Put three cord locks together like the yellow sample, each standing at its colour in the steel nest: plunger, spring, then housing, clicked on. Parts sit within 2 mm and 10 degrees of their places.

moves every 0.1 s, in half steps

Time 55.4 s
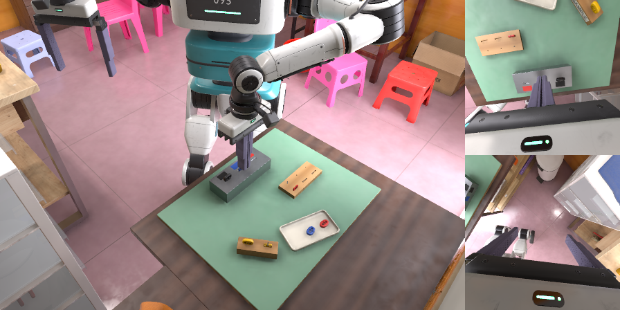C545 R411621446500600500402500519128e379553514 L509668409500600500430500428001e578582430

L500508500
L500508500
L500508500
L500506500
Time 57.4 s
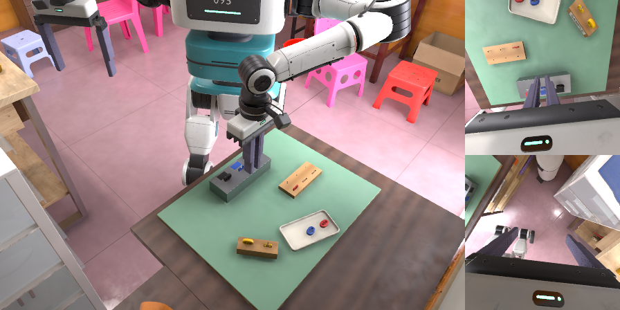C545 R411621446500600500402500519128e379553514 L516665402500600500431500428013e583582432

L572504425500496500500e527510507
L575508424500496500500e520510505
L572510425500496500500e516514503
L572514425498496499500e509520499
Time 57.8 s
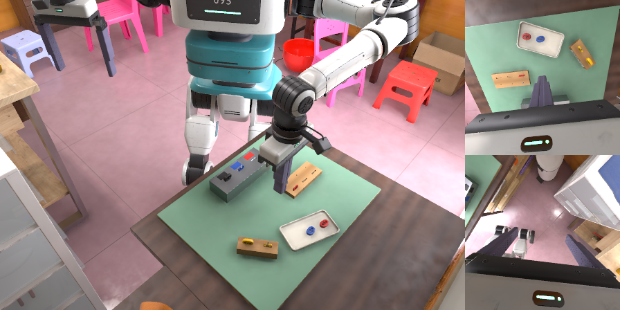C545 R411621446500600500402500519128e379553514 L532666385500600501433500426000e588585433

L572516425498496499500e501520496
L571520427498496499500e494520494
L562524437498496499500
L549528449
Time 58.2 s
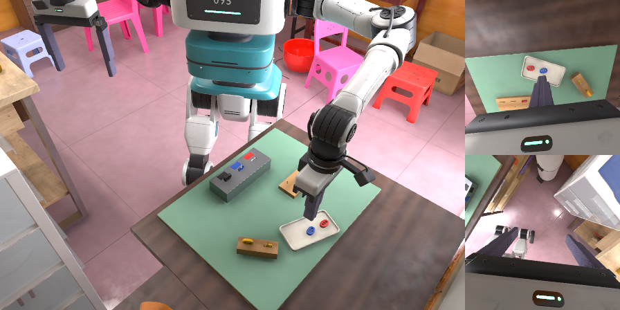C545 R411621446500600500402500519128e379553514 L547671370499600501435500424000e587590432

L528526467
L512524485
L501516496
L501510498
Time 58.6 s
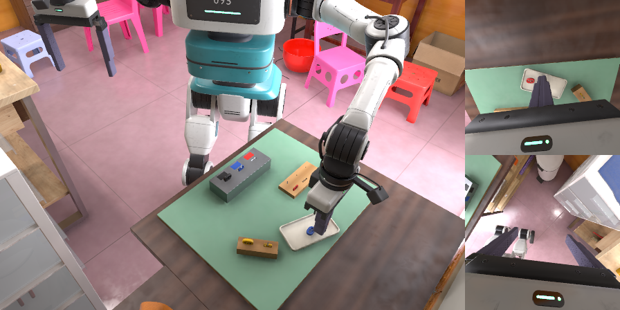C545 R411621446500600500402500519128e379553514 L551675365499600500435500424000e585593431

L500506500
L500504500
hold
L500502500
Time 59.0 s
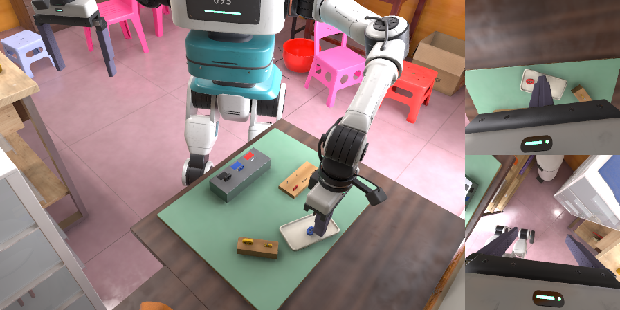C545 R411621446500600500402500519128e379553514 L551677365500600500435500424000e585594431

hold
hold
L485502512500498500500
L474506521
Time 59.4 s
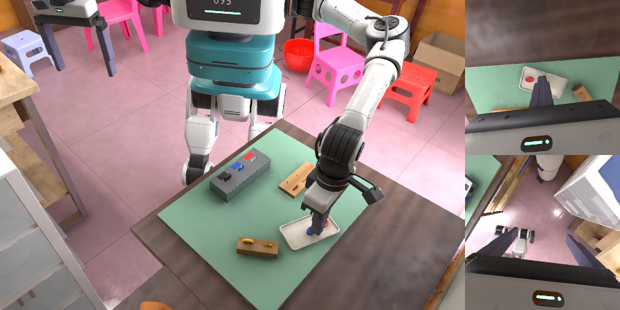C545 R411621446500600500402500519128e379553514 L549677367500600500436500423000e585594431

L480508514
L494510504
L500510500
L500508500
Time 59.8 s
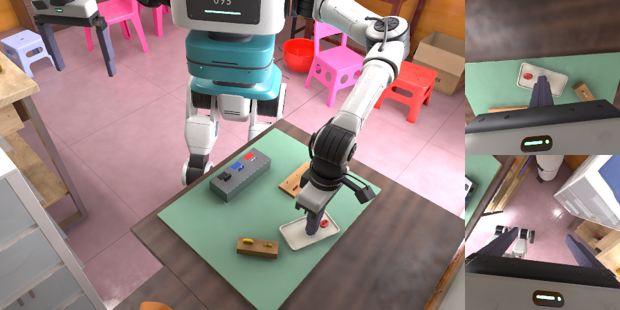C545 R411621446500600500402500519128e379553514 L548679368500600500436500423000e585594431

L495504502
L490502505
L488502504
L490502503
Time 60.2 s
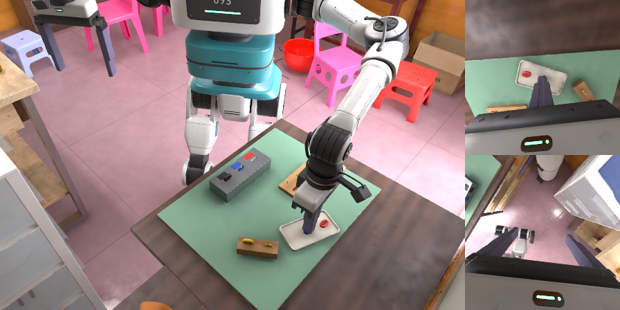C545 R411621446500600500402500519128e379553514 L546679369500600500436500423000e585594431

L493502502
L496500501500500500529
L498492499
L501482498
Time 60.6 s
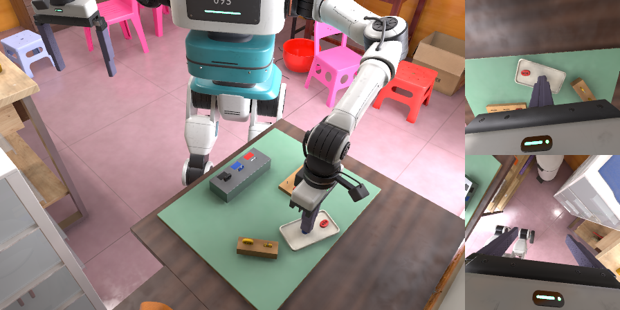C545 R411621446500600500402500519128e379553514 L545678369500600500436500423000e584594430

L508480494
L514486490
L511496491
L504504495
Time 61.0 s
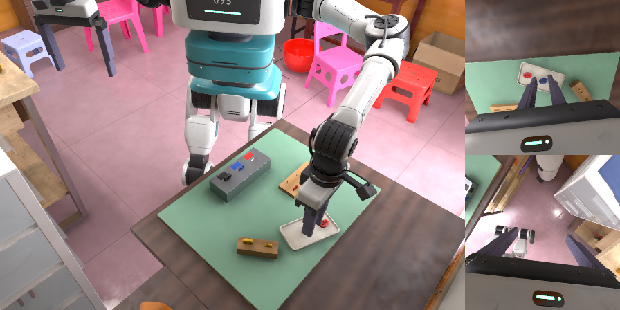C545 R411621446500600500402500519128e379553514 L547676367500600500436500423029e585593431

hold
L500504500
hold
hold
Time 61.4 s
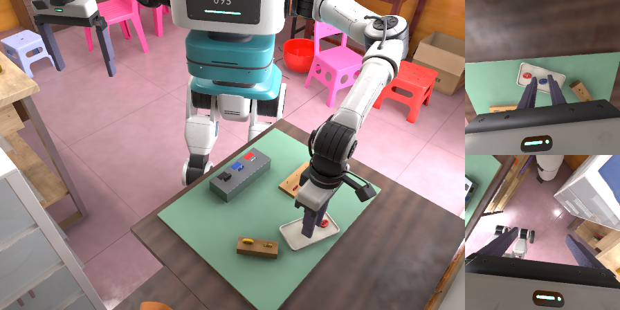C545 R411621446500600500402500519128e379553514 L547677367500600500436500423029e585593431

hold
L500506500
L500512500500498500500
L500516500
L500516500
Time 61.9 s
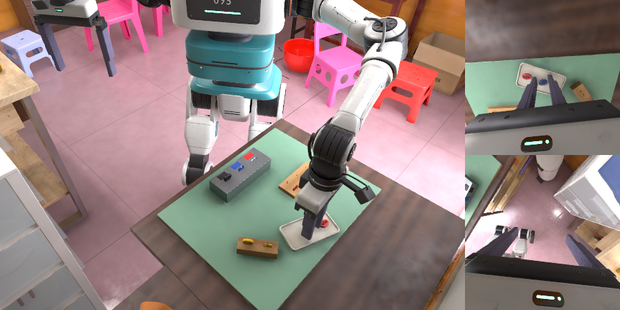C545 R411621446500600500402500519128e379553514 L547679367500600500437500423029e584594430

L500512500
L500506500
hold
L500500500500500500492
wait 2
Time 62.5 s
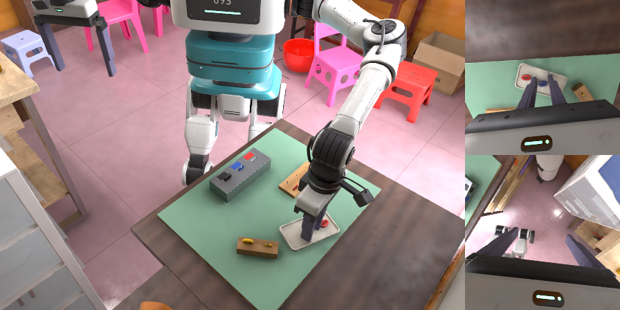C545 R411621446500600500402500519128e379553514 L547681367500600500437500423029e584595430

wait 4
L500500500500500500497
hold
hold
L500488500
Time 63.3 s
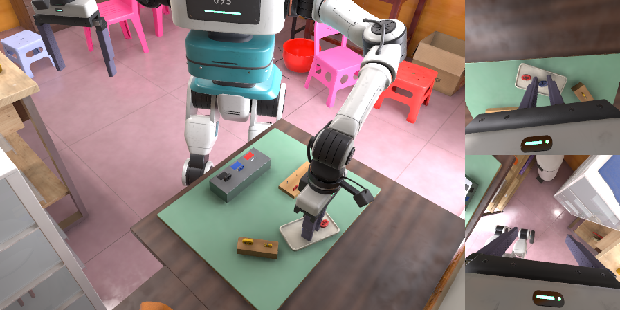C545 R411621446500600500402500519128e379553514 L547681367500600500437500423024e584595430

L499474502
L489458513500502500500
L473448529
L455452550500504500500
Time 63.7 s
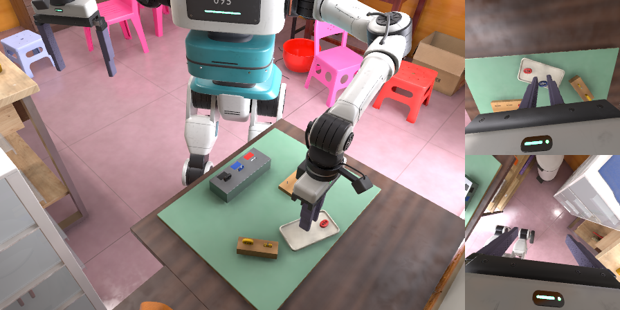C545 R411621446500600500402500519128e379553514 L544672370500600500436500423024e586590431

L441464567e511462510
L434474575502506501500
L432482576502506501500
L431490578502506501500
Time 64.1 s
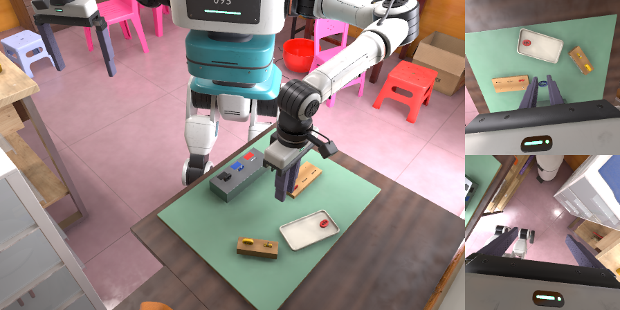C545 R411621446500600500402500519128e379553514 L530666386500600499433499426024e588584433

L432496576502506501500
L439508566
L453518551502502501500
L473522531502502501500
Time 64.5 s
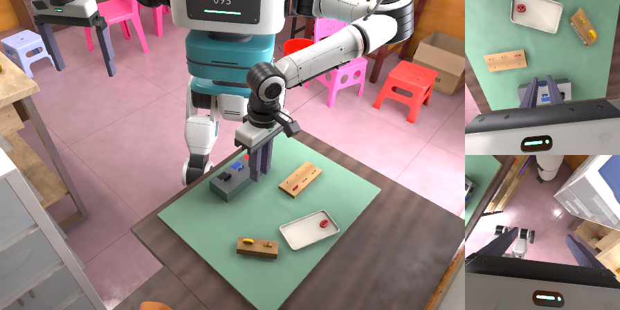C545 R411621446500600500402500519128e379553514 L517667401500600500431500428024e584583432

L490522511500502500500
L499518502
L500510500
L500506500
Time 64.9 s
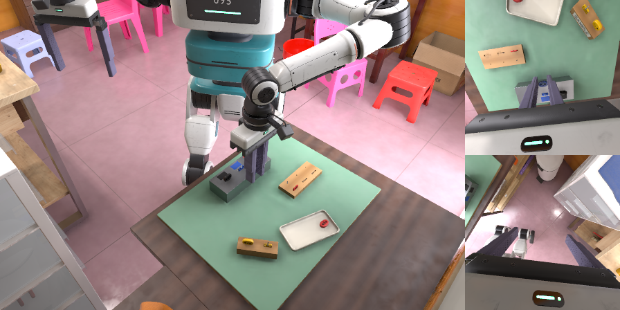C545 R411621446500600500402500519128e379553514 L516671402500600500430500429024e582584431

hold
hold
L501500498
hold
hold
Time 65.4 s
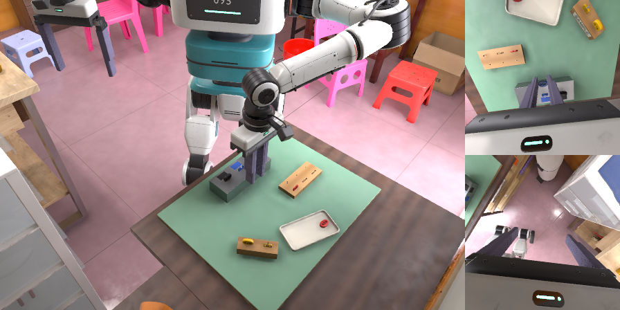C545 R411621446500600500402500519128e379553514 L516671402500600500430500429024e582584431

L500506500
L500512500
L500514500
L500514500
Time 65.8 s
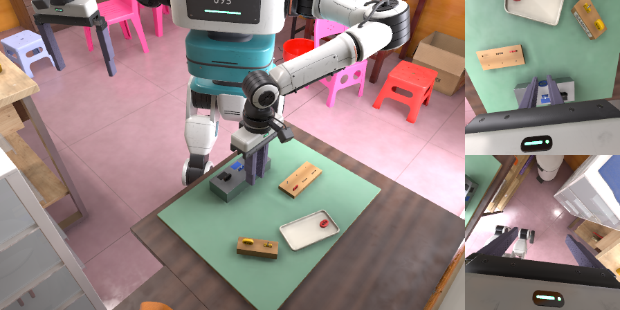C545 R411621446500600500402500519128e379553514 L516673402500600500430500429024e582585431

L497516501
L497514503
L496510505
L496508507
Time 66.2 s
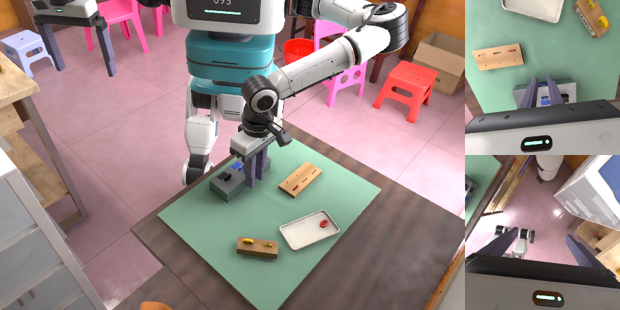C545 R411621446500600500402500519128e379553514 L516675402500600500430500428024e582586431

L494506506
L494506506
L492504506
L491504508
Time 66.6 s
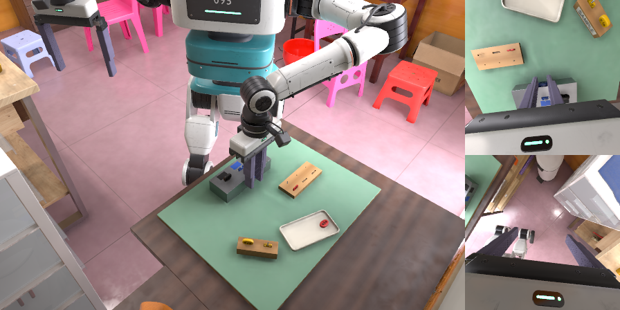C545 R411621446500600500402500519128e379553514 L516676402501600499430500428024e581587430

hold
L494502506
L497500503
L501496498
L503488499e503488503
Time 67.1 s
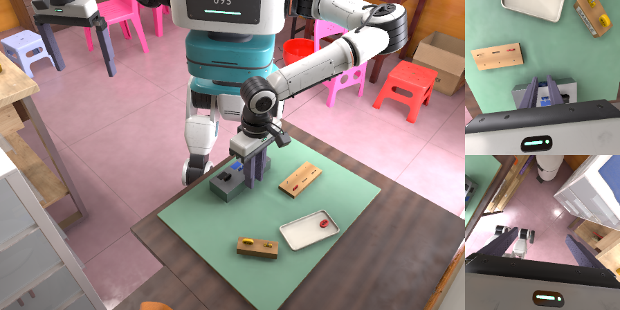C545 R411621446500600500402500519128e379553514 L515676402500600500430500429024e582587430

L503476499
L497458501
L494448506
L483458518
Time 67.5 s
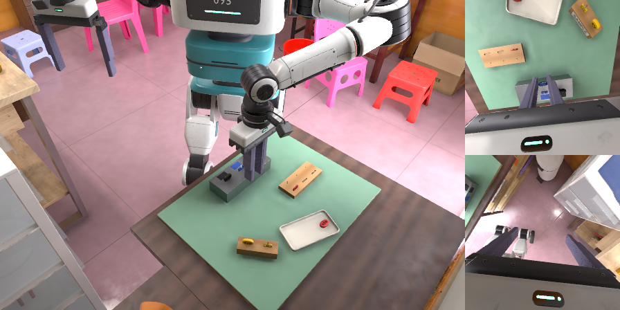C545 R411621446500600500402500519128e379553514 L515668403500600500430500429024e582582431

L471478528
L471496528
L478506522
L488510511
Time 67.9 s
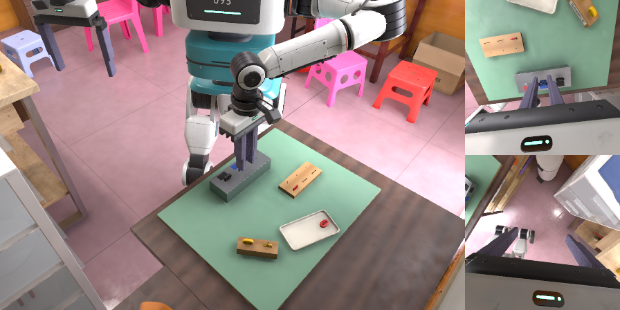C545 R411621446500600500402500519128e379553514 L509666408500600500430500429024e579580431

L497510503
hold
L500504500
hold
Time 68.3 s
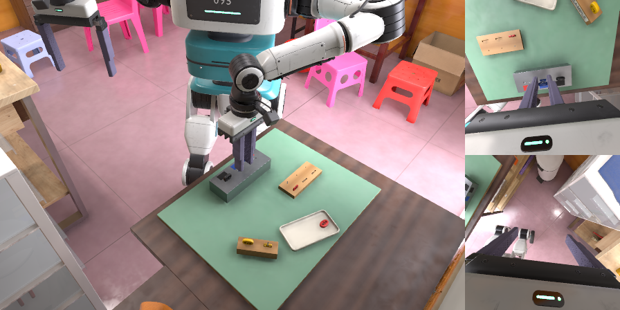C545 R411621446500600500402500519128e379553514 L509667409500600500430500429024e579581431

hold
hold
L503500499
L503504497
L501510496
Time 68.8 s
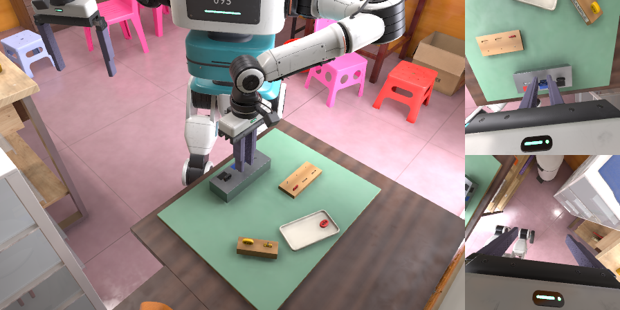C545 R411621446500600500402500519128e379553514 L509668409500600500430500429024e579581431

L501514498
L500516500
L499516502
L500516500
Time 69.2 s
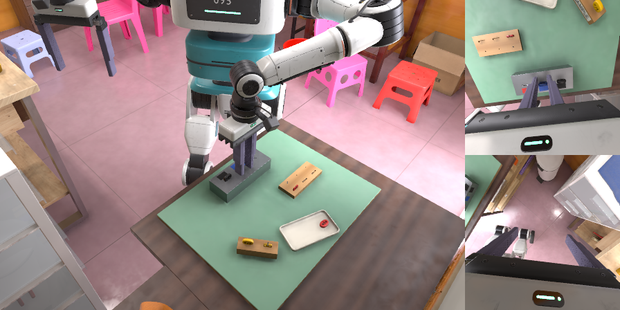C545 R411621446500600500402500519128e379553514 L509671408500600500430500429024e578583430

L500512500
hold
hold
hold
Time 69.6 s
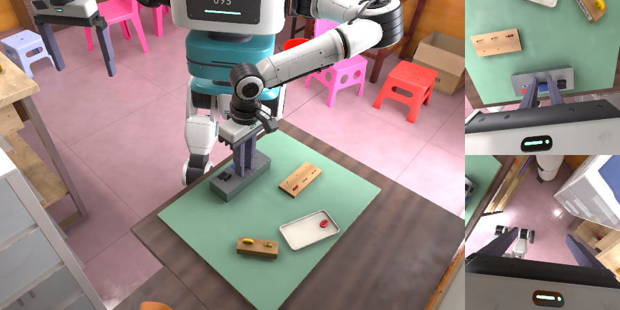C545 R411621446500600500402500519128e379553514 L509672408500600500430500429024e578584430

L502502501500500500510
L502502501500500500504
hold
L500502500
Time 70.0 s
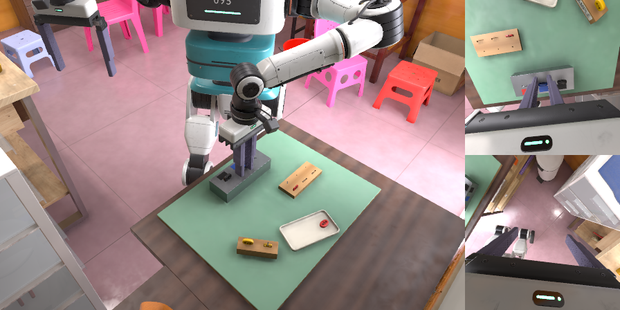C545 R411621446500600500402500519128e379553514 L509672408500600500430500429030e578584430

hold
hold
hold
hold
L500472500
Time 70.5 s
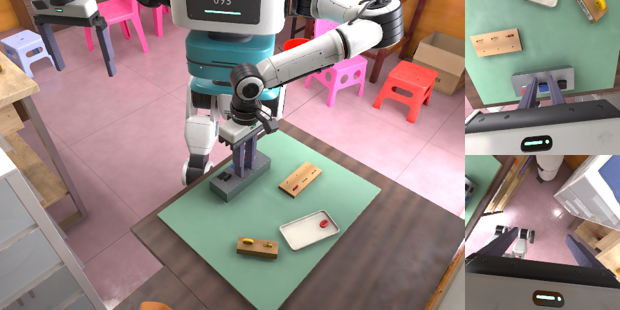C545 R411621446500600500402500519128e379553514 L509671409500600500430500429028e578584430

L499450502
L493464508
L487490513
L490500509
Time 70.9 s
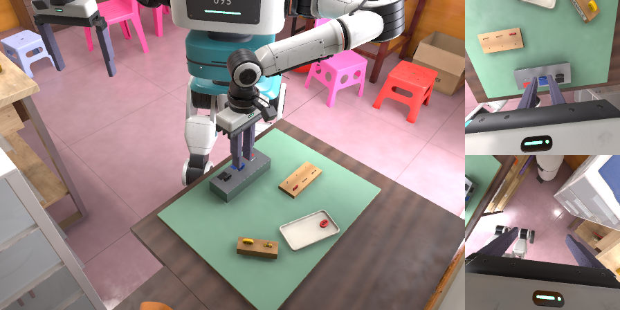C545 R411621446500600500402500519128e379553514 L508665410500600500430500429028e578581431

hold
hold
L500500500500500500481
hold
hold
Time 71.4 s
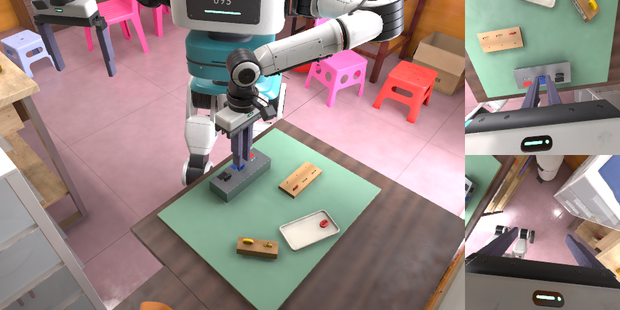C545 R411621446500600500402500519128e379553514 L507665410500600500430500429008e578580431

hold
L500506500
L500530500e495508496
L500550500e496518494
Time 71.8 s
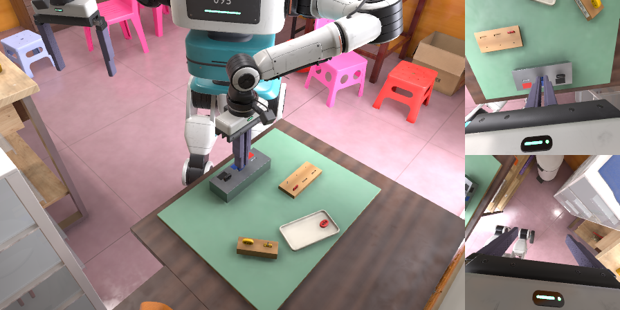C545 R411621446500600500402500519128e379553514 L507669410500600499430500429007e577581430

L500536500e495514496
L504528501
L504516501
L502502501
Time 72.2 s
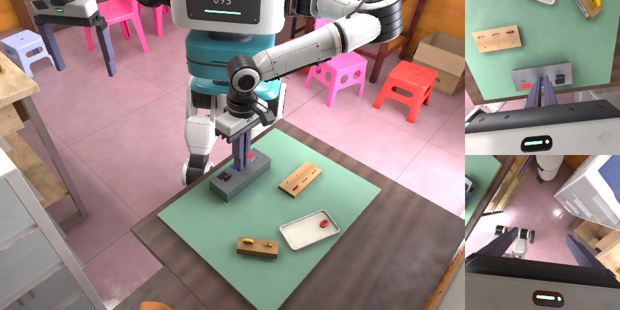C545 R411621446500600500402500519128e379553514 L507669410500600499430499429007e577581430

L502486501
L502472501
L500476500
hold
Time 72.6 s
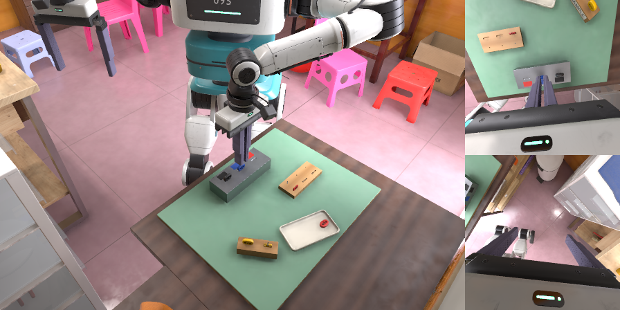C545 R411621446500600500402500519128e379553514 L507665410500600500430500429007e578580431

hold
hold
L507496498
L516494495500500500521
L536498487
